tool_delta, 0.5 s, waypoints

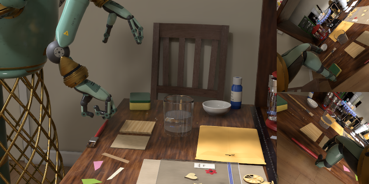R -103 351 1006, -5 99 15, 98 7 -17, 12, tips 14 21 90, 15 55 91, 5 37 62. L -48 174 1193, 0 100 0, -98 0 18, 81, tips 13 10 103, 18 -89 104, 3 -89 105. Camera 397, 0 27 96, 100 0 0

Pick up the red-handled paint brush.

R505498508500501500501t500501501i499503501m500500501 L500500500
